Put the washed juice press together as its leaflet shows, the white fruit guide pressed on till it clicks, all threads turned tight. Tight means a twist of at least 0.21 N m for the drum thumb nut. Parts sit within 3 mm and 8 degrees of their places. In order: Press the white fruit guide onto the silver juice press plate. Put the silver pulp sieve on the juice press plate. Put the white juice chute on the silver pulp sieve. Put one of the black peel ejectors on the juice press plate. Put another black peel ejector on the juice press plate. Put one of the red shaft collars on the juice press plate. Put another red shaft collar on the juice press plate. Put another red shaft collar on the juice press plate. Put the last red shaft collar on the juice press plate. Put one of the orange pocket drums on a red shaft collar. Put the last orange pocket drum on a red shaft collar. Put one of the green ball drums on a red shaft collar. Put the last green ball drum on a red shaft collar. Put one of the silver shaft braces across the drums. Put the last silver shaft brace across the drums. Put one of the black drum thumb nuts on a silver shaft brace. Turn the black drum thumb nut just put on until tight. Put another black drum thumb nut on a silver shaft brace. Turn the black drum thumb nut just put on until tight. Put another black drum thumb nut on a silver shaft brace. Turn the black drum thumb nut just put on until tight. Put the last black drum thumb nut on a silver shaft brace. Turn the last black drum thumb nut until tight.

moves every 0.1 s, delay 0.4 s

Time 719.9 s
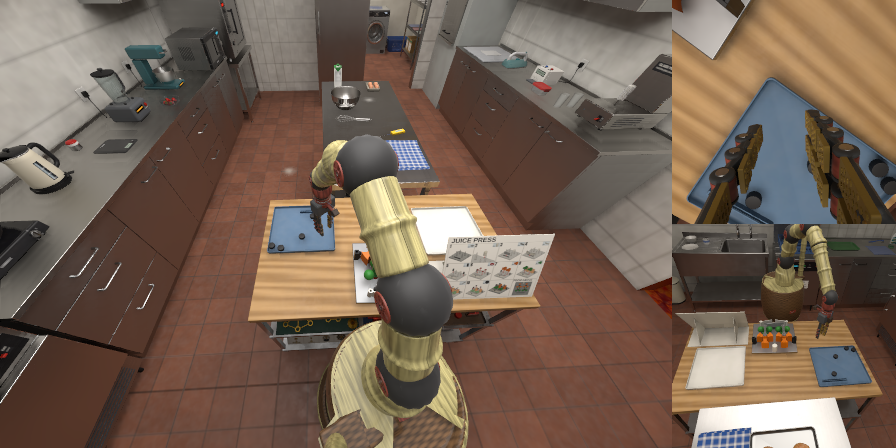C551 R488702404501600499426500433043e518563328

R465517518500487501500
R477526511500491501500
R490533506
R499537501
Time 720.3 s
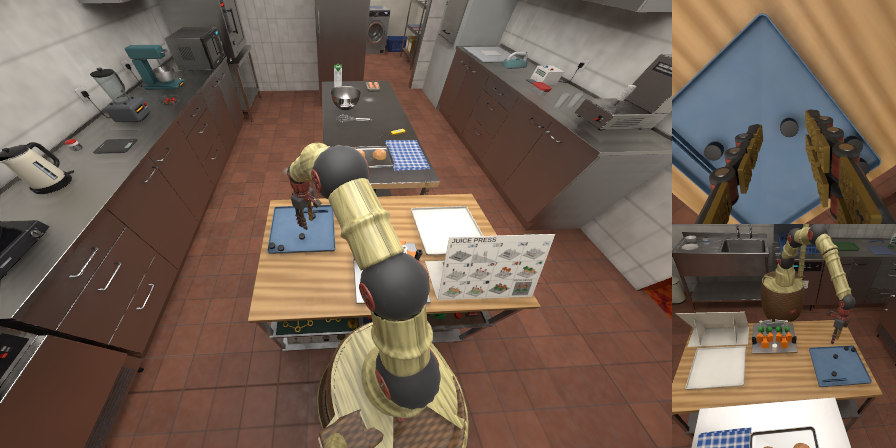C551 R468704414501600499445500416043e507572335

R503537499501500501500
R503533499
R502526499501500501500
R501516499
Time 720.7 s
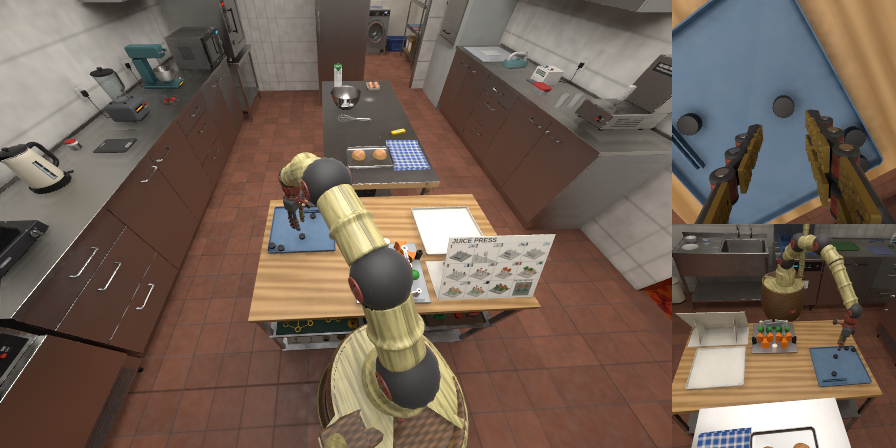C552 R459715418501600499455499411043e500584341

R501506499
hold
R502499499
hold
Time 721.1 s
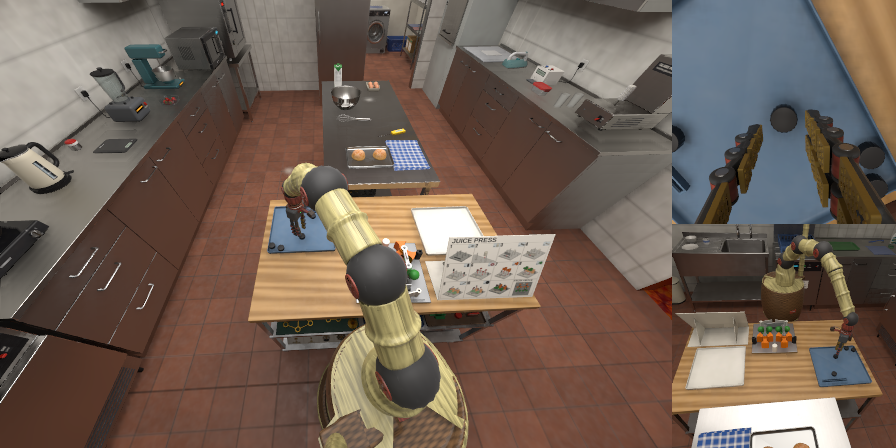C552 R460728417500600499455500411043e498592344

hold
hold
R502498499
R503497499
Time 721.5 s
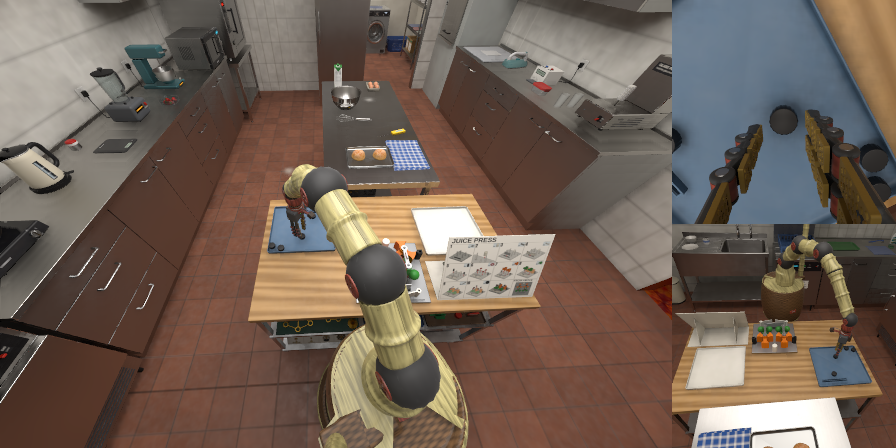C552 R460729418500600500455500411043e498593345

hold
hold
hold
R501508499
R501516498
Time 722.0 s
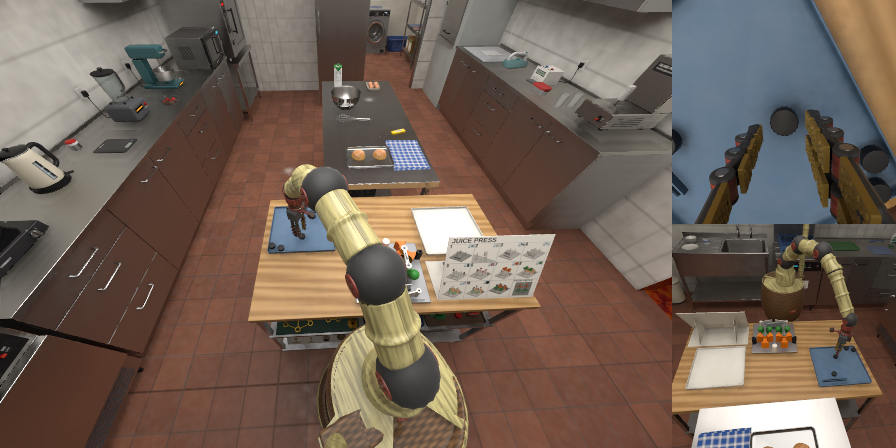C552 R460729418500600500455500411043e498592345

R501521497
R501516500
R501509500
hold
hold
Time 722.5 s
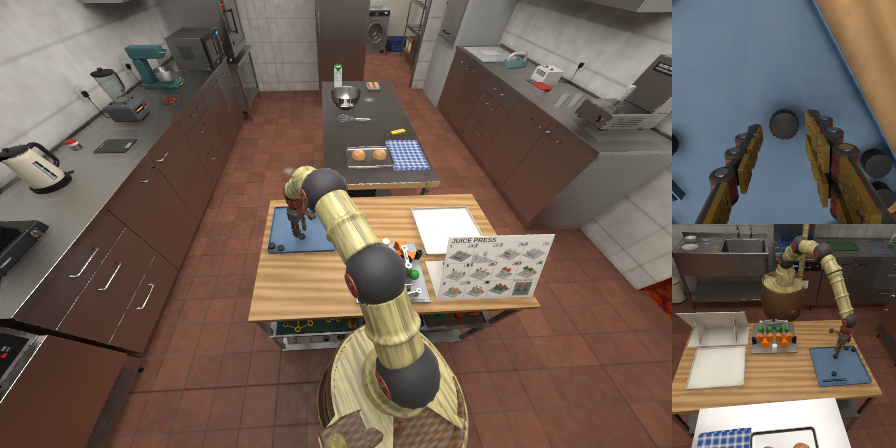C551 R460733417500600499455500411043e498595346

hold
hold
R501499499500500500460
R501499499500500500460
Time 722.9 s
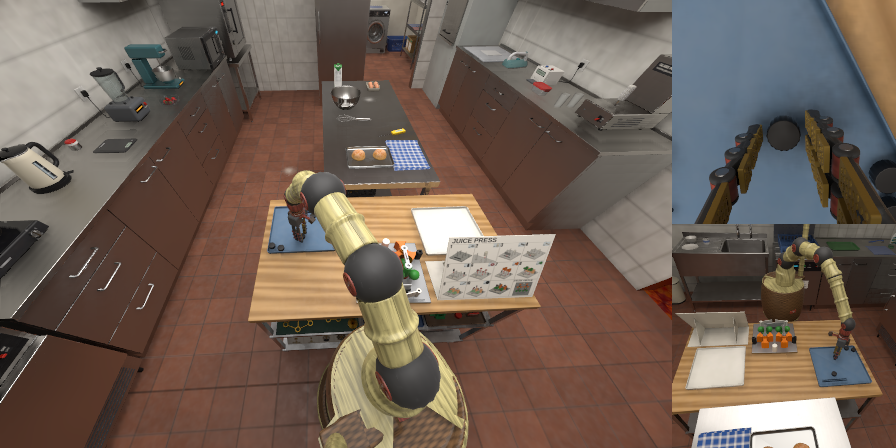C552 R460738417500600500455500411043e497598347

R501498499500500500460
hold
hold
R502498500500500501461
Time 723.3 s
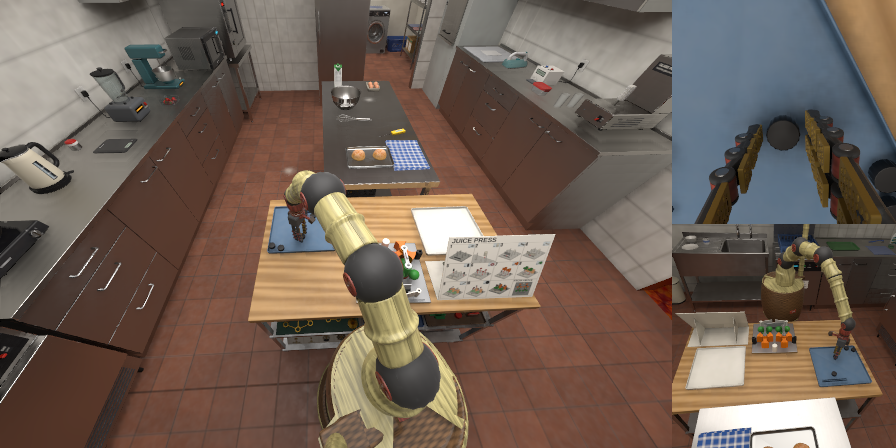C552 R460738417500600500455500411043e497598347

hold
hold
R501499499
hold
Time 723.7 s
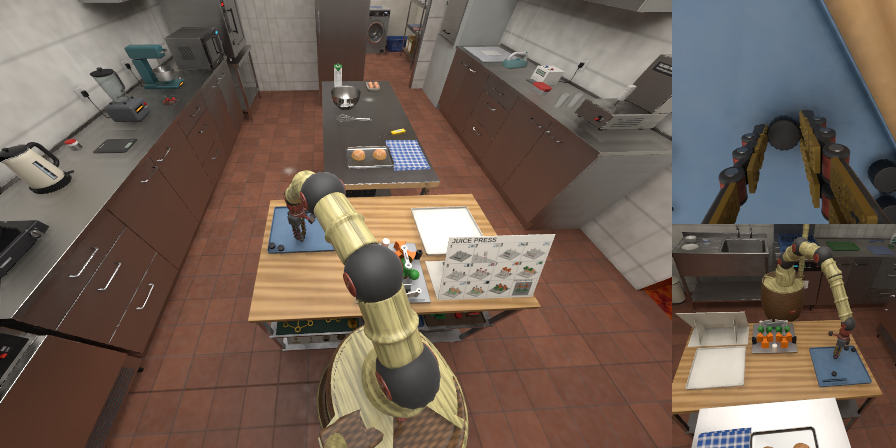C552 R460737417500600500455500411031e497598347

R501492499
R502481499
R507470497500498500500
R516466493500494500500
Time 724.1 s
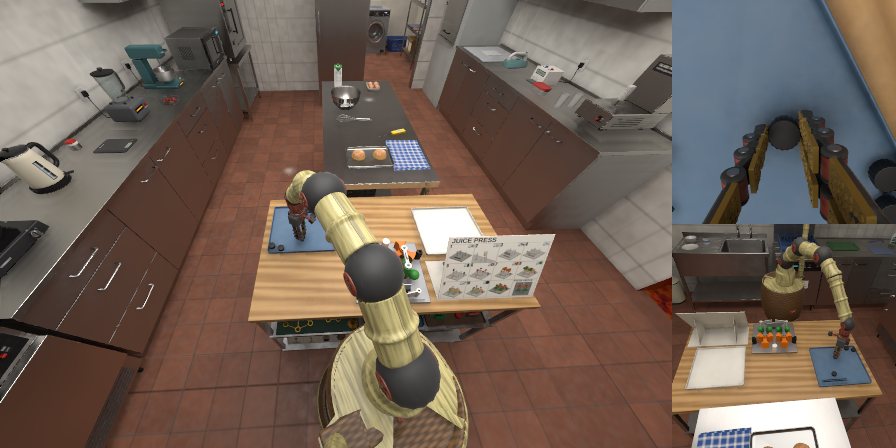C552 R460737417500600500454500411030e497598347

R527469488500490500500
R536473485500486500500
R544477482499483499500
R548480480499481499500
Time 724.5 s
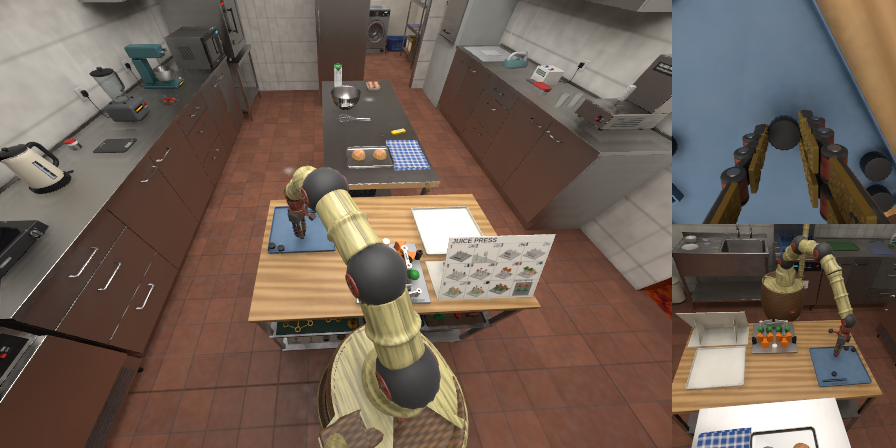C552 R462730416500600500456500410030e499593345

R551482479499480499500
R552483477499480499500
R552483478500480499500
R552483477500480499500
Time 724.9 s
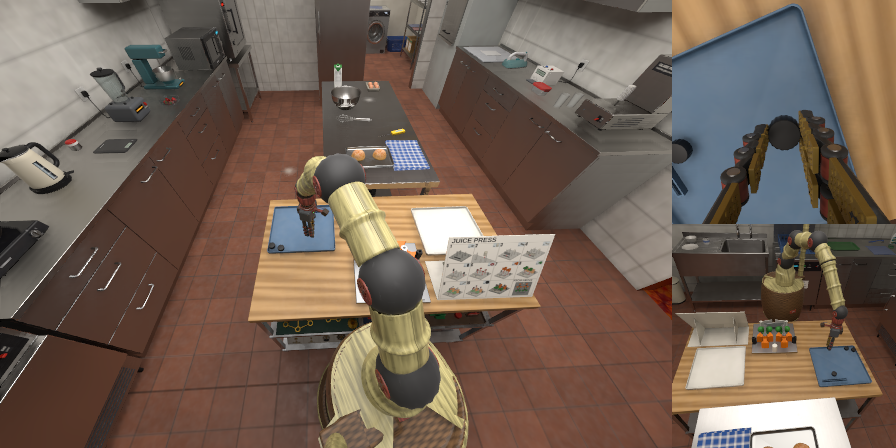C551 R476720411499600500475500403030e507580340

R553483478500479499500
R553483478499479499500
R552483478499479499500
R552483478499479499500
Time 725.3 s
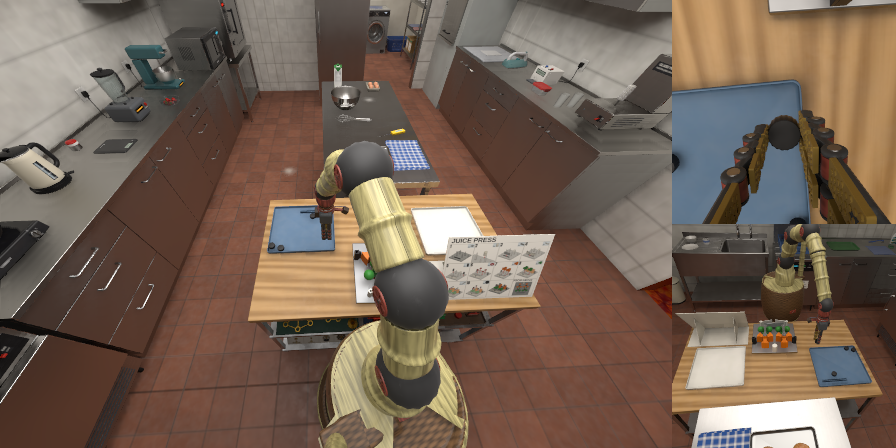C551 R495714402499600500503500400030e518569333

R551483478500480499500
R551485478500480499500
R548488479499481498500
R544493481499483498500
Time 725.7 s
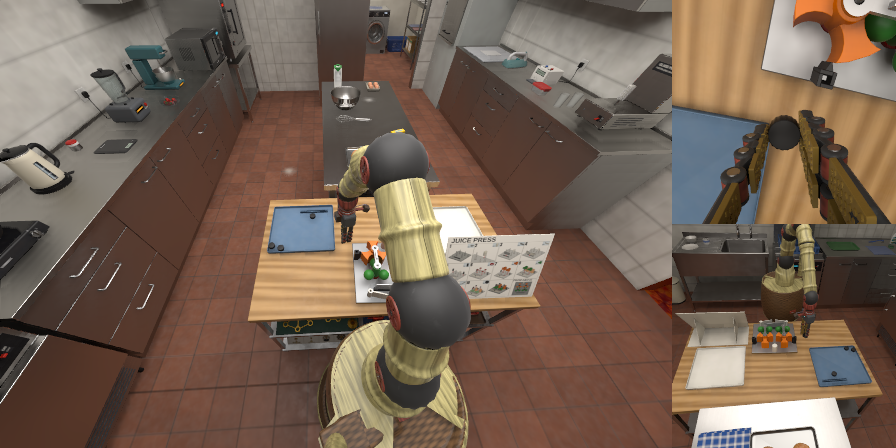C551 R516707394499600500532500405030e528561325

R534500486499486499500
R523507490500491499500
R512508495500495499500
R504504497
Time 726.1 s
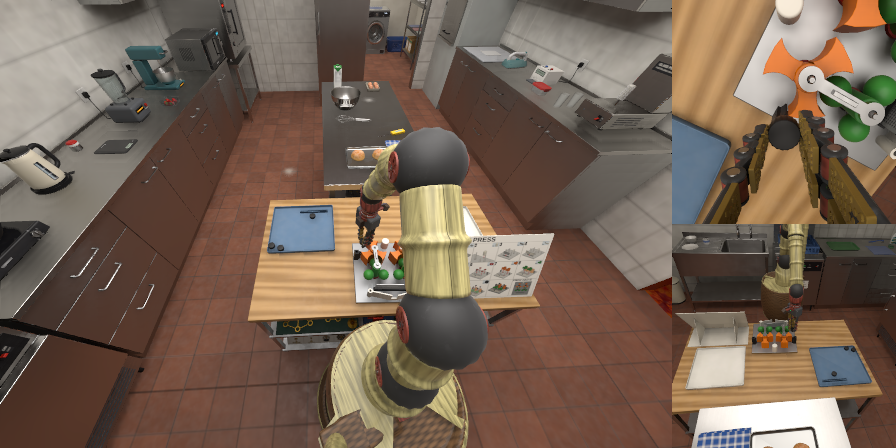C551 R535702386499600500556500417030e538554317

hold
hold
hold
hold
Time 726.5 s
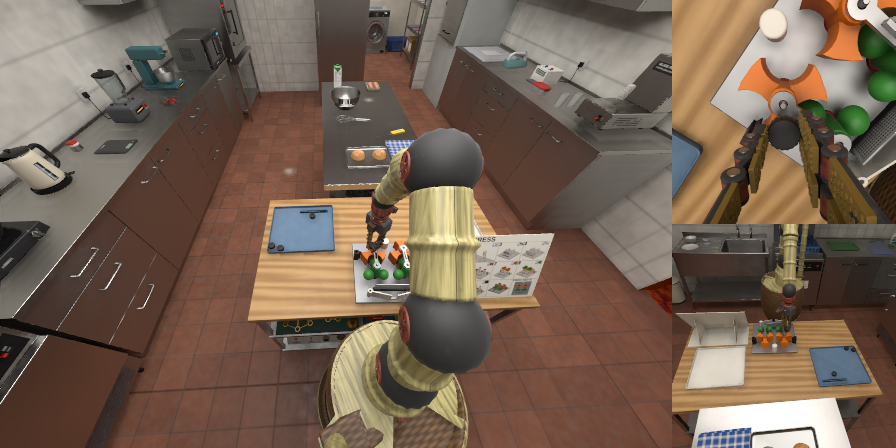C551 R543705382500600499565500424030e542554316

R499499499
hold
hold
hold
R503500502
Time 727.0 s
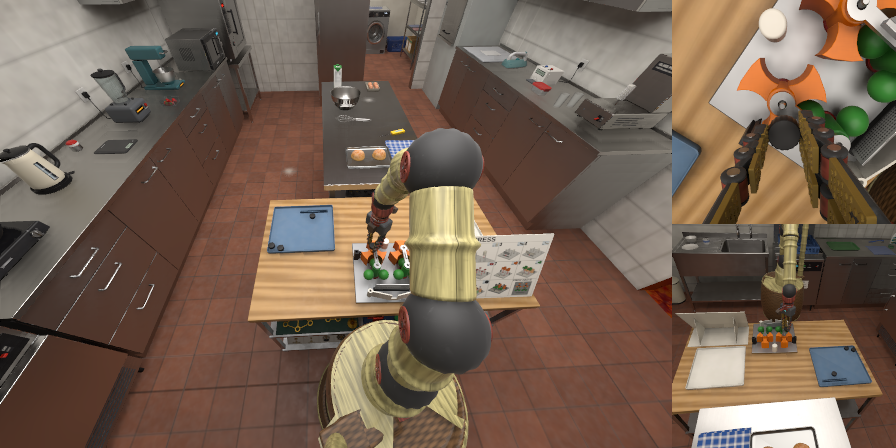C551 R544705382500600499565500424030e542554316

R507503505
R510505507
R509505507
R506504504
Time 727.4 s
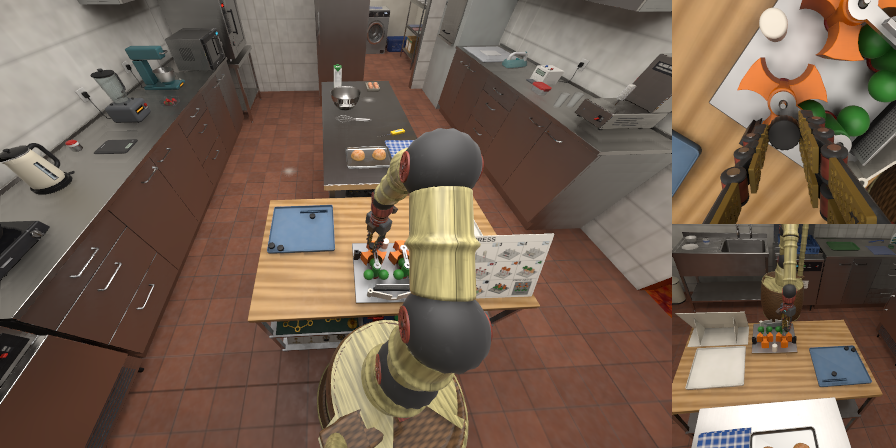C551 R543705382500600499565500424030e542554316

R502504501
R500504498
R499504498
hold
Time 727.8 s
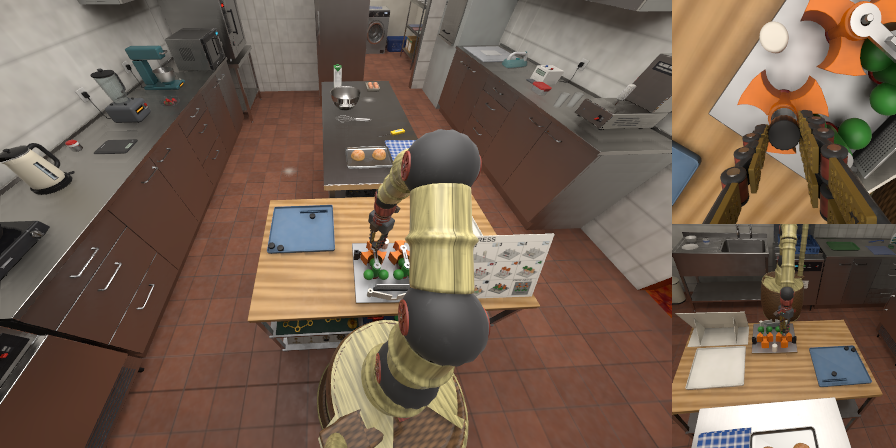C551 R547707385500600499565500424030e544556319

hold
R500500498500507500500
R500500498500517500500
R500500498500533500500
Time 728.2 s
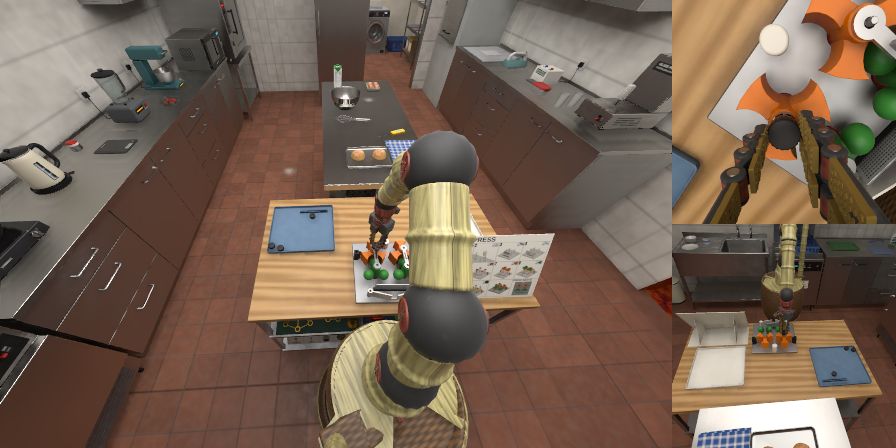C551 R547709385500600500565500424030e544557320

R500500498499547500500
R500500498500555500500
R500500498500557500500
R500500498500557500500
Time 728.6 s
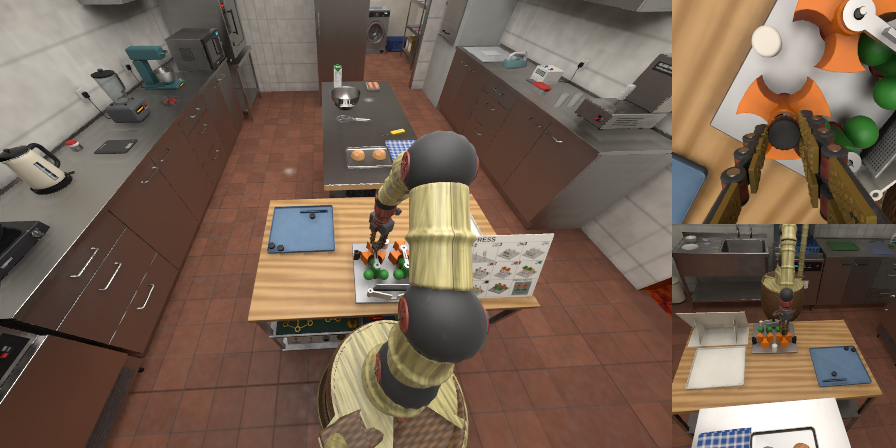C551 R547709386500600500553500415030e544558321

R500500498500558500500
R500500498500558500500
R500500498500557501500
R500500498500557501500
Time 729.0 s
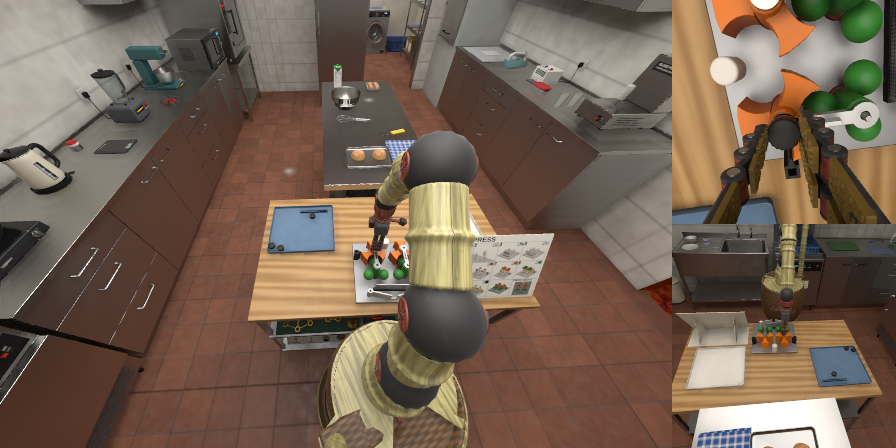C551 R547709386500600500482500402030e544558321

R500500498500558500500
R500500498500558500500
R500500498500557500500
R500500498500557501500
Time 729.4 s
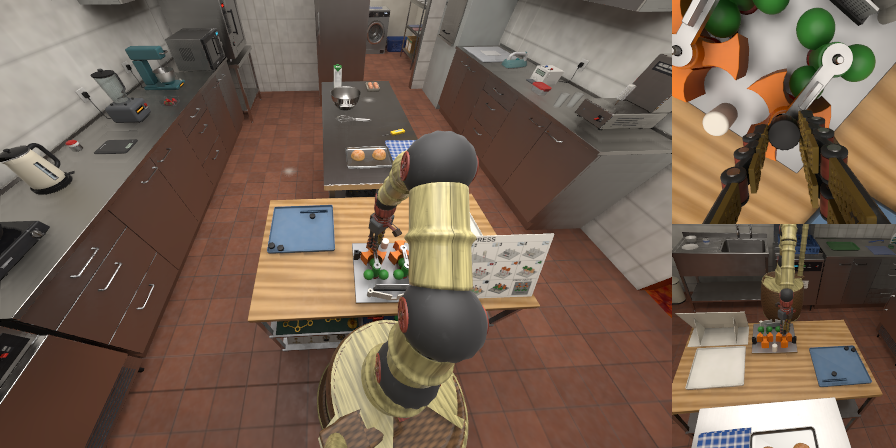C551 R547710386500600500418500443030e544558321

R500500498500557501500
R500500498500558500500
R500500498500558500500
R500500498500557500500
